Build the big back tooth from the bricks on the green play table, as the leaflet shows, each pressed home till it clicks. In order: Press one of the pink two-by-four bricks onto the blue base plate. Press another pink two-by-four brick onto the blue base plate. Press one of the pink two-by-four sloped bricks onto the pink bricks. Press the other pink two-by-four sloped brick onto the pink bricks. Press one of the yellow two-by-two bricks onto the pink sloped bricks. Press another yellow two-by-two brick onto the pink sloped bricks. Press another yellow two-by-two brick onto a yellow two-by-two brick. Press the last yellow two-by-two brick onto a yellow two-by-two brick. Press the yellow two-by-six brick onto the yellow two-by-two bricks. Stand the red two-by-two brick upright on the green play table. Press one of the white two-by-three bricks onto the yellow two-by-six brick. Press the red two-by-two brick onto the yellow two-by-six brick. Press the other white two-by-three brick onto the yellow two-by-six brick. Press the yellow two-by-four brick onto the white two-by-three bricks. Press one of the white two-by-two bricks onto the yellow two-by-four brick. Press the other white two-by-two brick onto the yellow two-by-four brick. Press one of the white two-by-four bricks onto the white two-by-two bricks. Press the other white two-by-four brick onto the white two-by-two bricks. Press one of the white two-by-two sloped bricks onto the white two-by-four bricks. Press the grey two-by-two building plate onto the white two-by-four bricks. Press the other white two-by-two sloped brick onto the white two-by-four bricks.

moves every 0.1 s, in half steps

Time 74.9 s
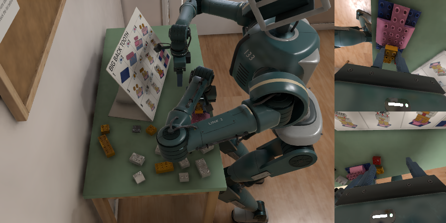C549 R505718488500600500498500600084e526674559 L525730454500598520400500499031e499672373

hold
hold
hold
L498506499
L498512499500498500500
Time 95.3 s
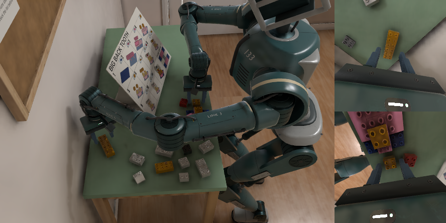C549 R522737471499600500400499499045e519679546 L434729419500600500412500453052e497667379

R500522500
hold
R499512502
hold
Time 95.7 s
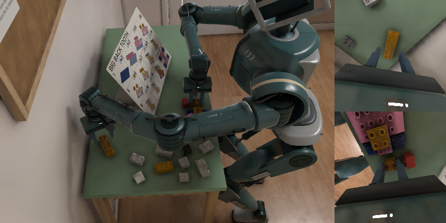C549 R523739471499600500400499499031e519680546 L434729419500600500412500453052e497667379

hold
R501510502499500498500
hold
hold
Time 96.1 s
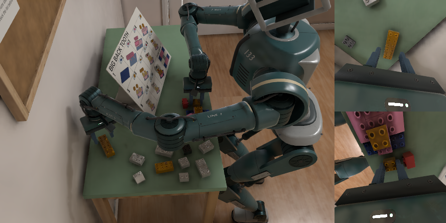C549 R523739471499600500400499499031e519680546 L434729419500600500412500453052e497667379

R501498502
R501482502
R499452498
R500424492
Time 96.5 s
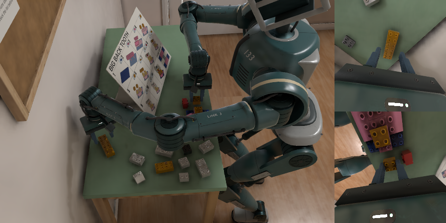C549 R523732471500600499400500499031e519678546 L434729419500600500412500453052e497667379

R501406473
R502408453
R504438431502498501500
R504480422
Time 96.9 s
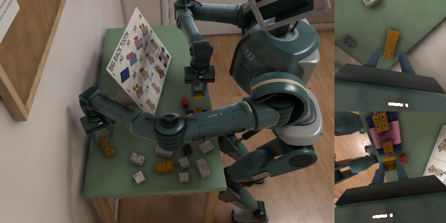C549 R523717460500600500400500498031e513669536 L434729419500600500412500453052e497667379

R503520441
R501542471
R501540490
R499526496
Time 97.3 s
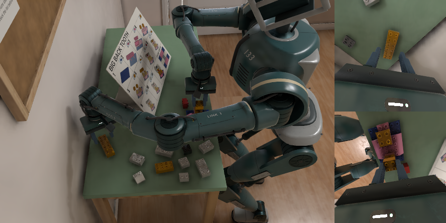C549 R524723454500600500400500498031e511672527 L434729419500600500412500453052e497667379

R498516499
R499510502
hold
hold
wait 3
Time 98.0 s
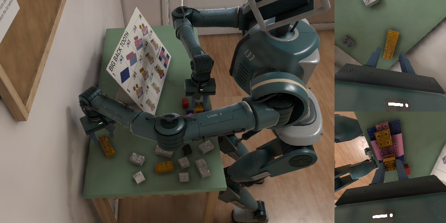C549 R524725454500600500400500498031e511673528 L434729419500600500412500453052e497667379

R500504500
R500506500
R500508500
R500508500
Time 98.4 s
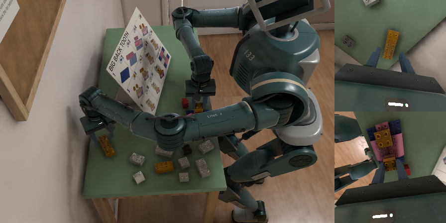C549 R524726454500600500400500498031e511674528 L434729419500600500412500453052e497667379

R502510501
R502512501
R502518501
R502522501
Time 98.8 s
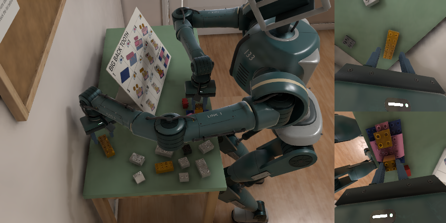C549 R524727454499600500400499498031e511675528 L434729419500600500412500453052e497667379

hold
hold
R502514501 L500524500
R502510501 L500544500
R500508500 L500552500
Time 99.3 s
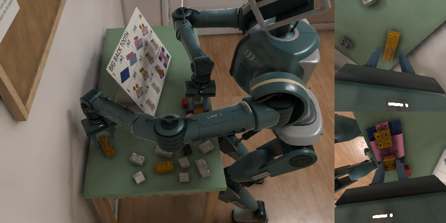C549 R524727454499600500400499498031e511675528 L434733419500600500412500453052e497669379

R500504500498500499521 L500544500500500500468
L500530500
R500502500500500500500 L500516500
hold
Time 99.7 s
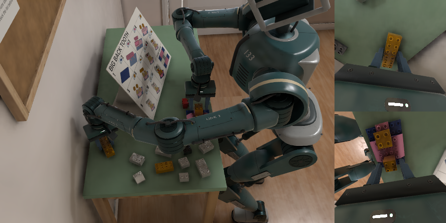C549 R524728454500600499400500498049e511675528 L434740419500600500412500453037e497673380

L500502500
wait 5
L500504500
hold
hold
R500490500 L500492500
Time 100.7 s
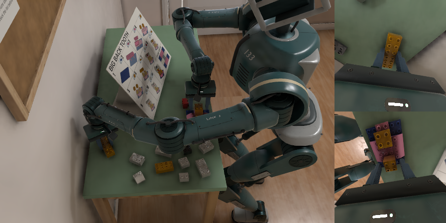C549 R524728454499600500400499498052e511675528 L434740419500600500412500453031e497673380

R497474503 L504476501
R489454512500494500500 L517450505
R477442525500488500500 L537432510500502500500e505460464
R459450545500470500500 L563428519500506500500e511454451
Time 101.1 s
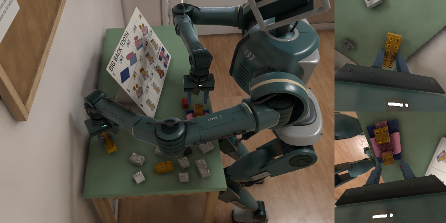C549 R521719456499600499400499494052e511670531 L438731420499600500412500453031e498668375

R445466560501454498500 L589434525501512498500
R439484567501444498500 L605446532501516498500
R437496568500442500500 L613456534501520498500
R439504569500442500500 L617466535501522498500
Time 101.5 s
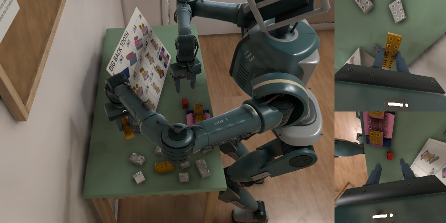C549 R509715470500600499409500458052e516668544 L458719427499600500407499463031e501662365

R437508568500442500500 L619472535501522498500e513480474
R442510563502448501500 L619476535501522498500
R448510559502454501500 L623478536499522498500
R456510549500466500500 L621482536499522498500
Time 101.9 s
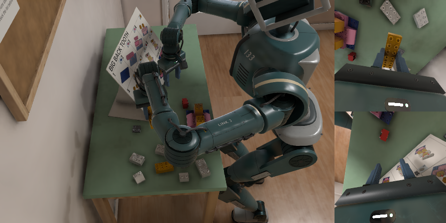C549 R497716483501600500431500428052e521668553 L483714434499600500403499478031e503659361

R462508542499476502500 L622484538501522498500
R472504528499486502500 L622492538501520498500
R483502516 L619496535501518498500e484490537
R492502508 L611506533501516498500e482492547
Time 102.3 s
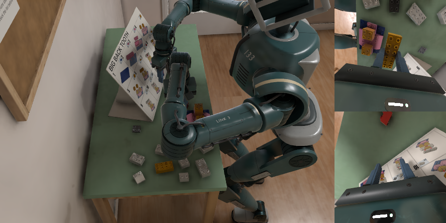C549 R491718489500600500440500420052e524669556 L508712441499600500400499492031e501657366

L598516530501512498500e482496553
L573528523e484508545
L548536515
L525532508
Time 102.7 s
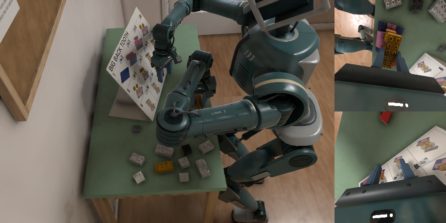C549 R490718490500600500440500420052e524669557 L523716446500600500400500497031e498658376

L510526503500502500500
L500514500
L500510500
hold
